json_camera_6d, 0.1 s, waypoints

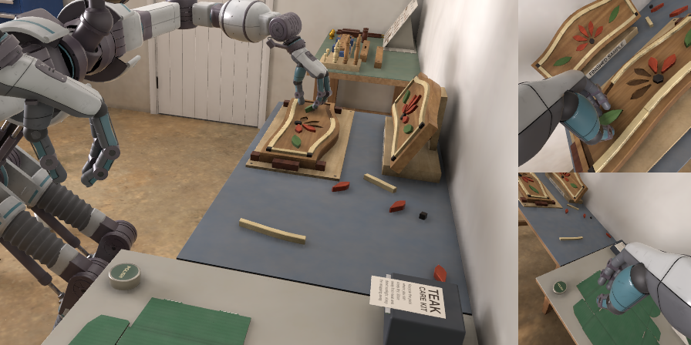R -259 -4 740, -6 89 44, 97 -5 23, 19, tips 21 39 153, 33 78 155, 9 78 155. L 165 -235 1744, -4 90 43, -87 -25 43, 32, tips 21 -31 154, 34 -86 155, 9 -80 152. Camera 609, 6 -90 -44
{"right": {"position": [-0.259, -0.004, 0.740], "rotation": [-0.230, -0.444, 0.866, 0.971, -0.046, 0.234], "gripper": 0.019, "thumb": [0.021, 0.039, 0.153], "index": [0.033, 0.078, 0.155], "middle": [0.009, 0.078, 0.155]}, "left": {"position": [0.165, -0.235, 1.744], "rotation": [-0.494, 0.357, -0.793, -0.868, -0.249, 0.429], "gripper": 0.032, "thumb": [0.021, -0.031, 0.154], "index": [0.034, -0.086, 0.155], "middle": [0.009, -0.080, 0.152]}}

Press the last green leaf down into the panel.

{"right": {"position": [-0.258, -0.003, 0.740], "rotation": [-0.230, -0.440, 0.868, 0.971, -0.044, 0.236], "gripper": 0.019, "thumb": [0.021, 0.039, 0.153], "index": [0.034, 0.077, 0.154], "middle": [0.009, 0.077, 0.154]}, "left": {"position": [0.169, -0.228, 1.745], "rotation": [-0.496, 0.354, -0.793, -0.866, -0.265, 0.424], "gripper": 0.030, "thumb": [0.021, -0.030, 0.154], "index": [0.034, -0.085, 0.154], "middle": [0.008, -0.077, 0.152]}}
